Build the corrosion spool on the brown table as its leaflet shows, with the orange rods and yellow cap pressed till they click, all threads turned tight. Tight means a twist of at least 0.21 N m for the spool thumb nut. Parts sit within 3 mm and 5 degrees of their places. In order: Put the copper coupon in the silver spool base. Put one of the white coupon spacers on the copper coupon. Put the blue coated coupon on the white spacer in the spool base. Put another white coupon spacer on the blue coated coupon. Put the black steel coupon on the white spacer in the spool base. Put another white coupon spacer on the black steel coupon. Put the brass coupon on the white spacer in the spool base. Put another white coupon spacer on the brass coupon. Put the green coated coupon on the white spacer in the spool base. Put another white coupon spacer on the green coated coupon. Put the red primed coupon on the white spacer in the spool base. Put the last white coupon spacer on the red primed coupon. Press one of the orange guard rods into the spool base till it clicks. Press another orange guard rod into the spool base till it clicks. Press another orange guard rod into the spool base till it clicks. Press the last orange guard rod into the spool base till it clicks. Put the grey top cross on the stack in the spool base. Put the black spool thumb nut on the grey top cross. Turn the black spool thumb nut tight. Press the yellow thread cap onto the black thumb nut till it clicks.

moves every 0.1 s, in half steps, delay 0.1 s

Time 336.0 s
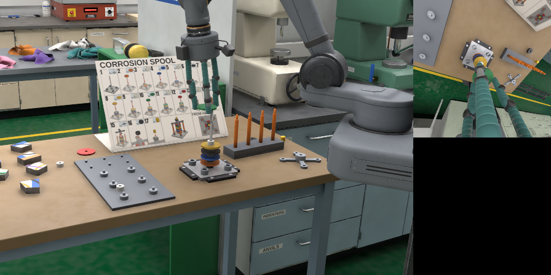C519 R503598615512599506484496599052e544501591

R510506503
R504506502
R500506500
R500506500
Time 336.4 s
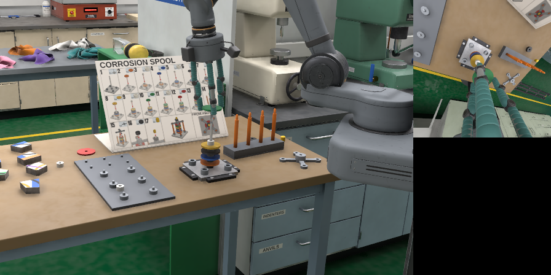C519 R506600616513599506484496599052e545501592

R502508499
R502510499
R500516500
R498536501
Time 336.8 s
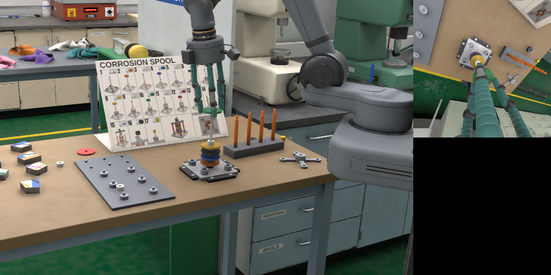C519 R506602616513599506484496599052e544501592

R500558500
R500574500
R500578500
R500562500
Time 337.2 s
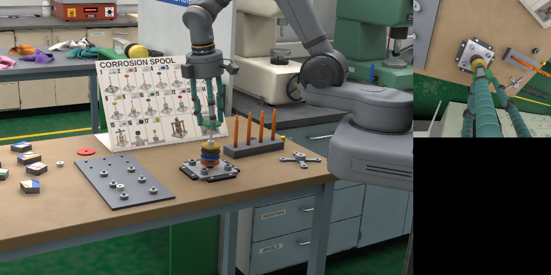C519 R506613616513599506484496599052e539504594

R500540500501500502500
R502518499
hold
R500500500
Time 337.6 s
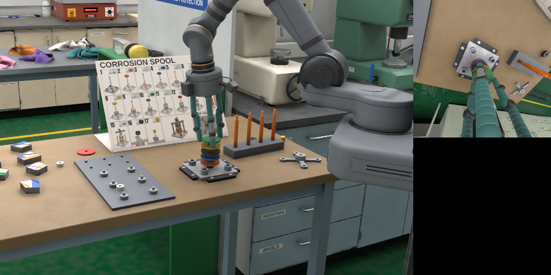C519 R506623616513599507484495599052e535508596

hold
R500500500500500500512
hold
R500498500
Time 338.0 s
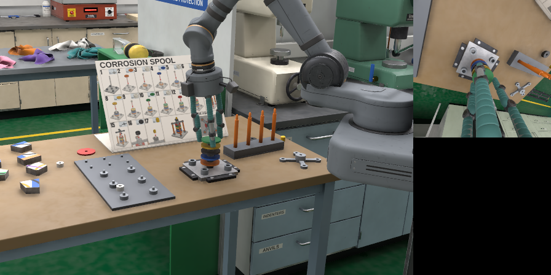C519 R506623616512599507484495599055e535508596

R500496500
R500492500
R500472500
R498446501500502500500
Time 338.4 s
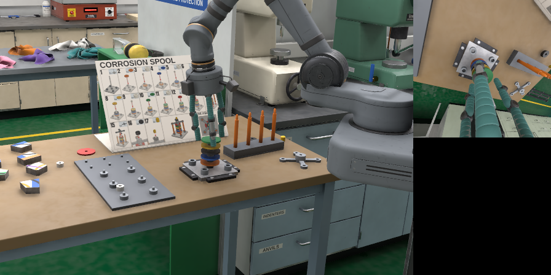C519 R506620616512599507484495599064e536506595

R496416501498504501500
R492402499497510502500
R483408497493520507500
R473428497489528513500
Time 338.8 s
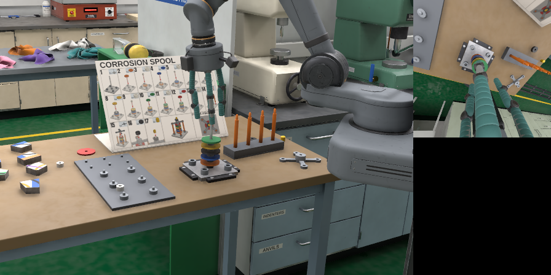C519 R504601616509599504492497600064e545501593

R470458499488532514500
R470482499488534514500
R470496499488536514500
R468498500488536514500
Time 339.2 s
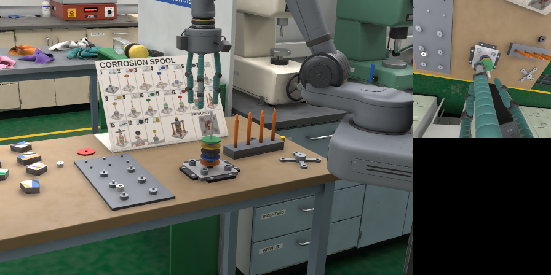C519 R498595615500600495514505599064e547500594

R468500500487534517500
R469500498487534517500
R469500498489534515500
R468498500489534515500
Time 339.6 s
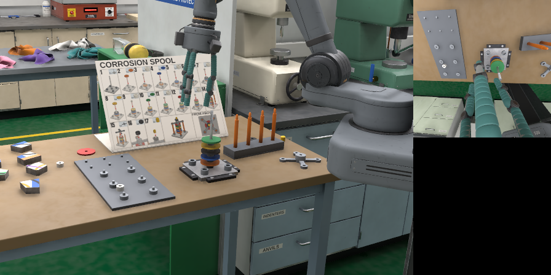C519 R491595615485598487540518590064e549501597

R468498500489534515500
R470498499489534515500
R470498499489534515500
R468498500489534515500
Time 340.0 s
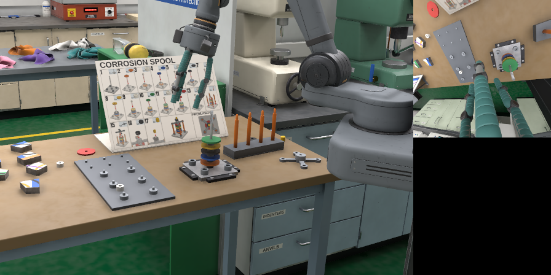C519 R484595615471594485558531575064e550500598

R468498500489534515500
R468498500490534517500
R470498499490532517500
R471498501489532515500
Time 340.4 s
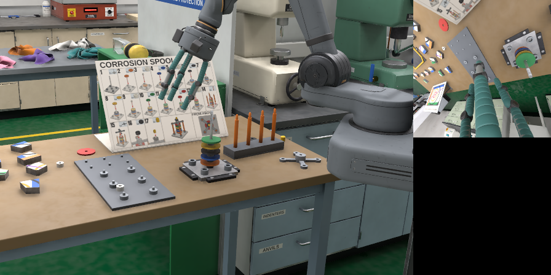C519 R477595615456589486570544556064e551499597

R470498502487534517500
R468498500487534517500
R468498500489534515500
R468496500489534515500
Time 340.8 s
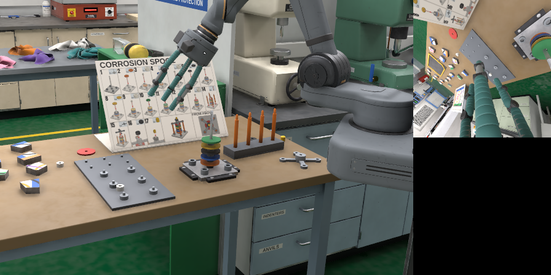C519 R472594616445583490576555535064e552499596

R470498502489534515500e501498494
R468500503489534515500
R458508503489534515500
R441518500489532515500
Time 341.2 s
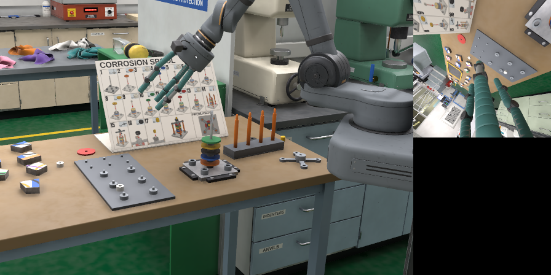C519 R465594616434575499575566511064e551499594

R421534500492528513500
R406546503494522509500
R401556502
R402558501501506504500
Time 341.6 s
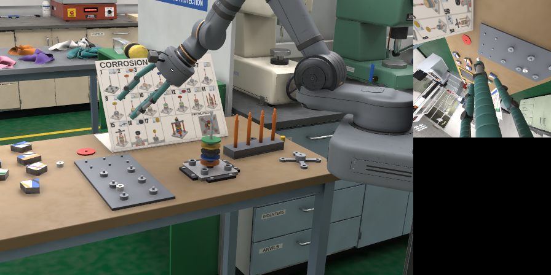C519 R445605616430571506570571493064e531508593

R404558500
R403558498
R403560498
R405558501
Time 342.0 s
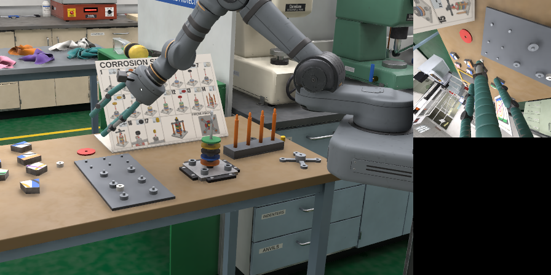C519 R428616616429570507570571492064e519520594

R418548499
R432538497501498502500
R437534498
R438532503500500503500
